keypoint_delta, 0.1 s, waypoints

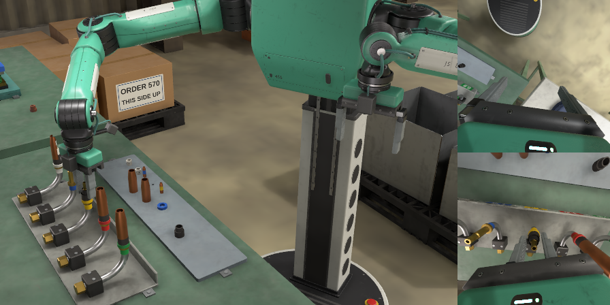R -363 764 1235, 0 100 0, 77 0 -63, 32. L 286 553 1086, 0 100 0, 85 0 -52, 110. Base. Camera 884, 0 47 88, 100 1 0

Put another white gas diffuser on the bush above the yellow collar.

R502454514 L500500500500500500500500500 B500500500
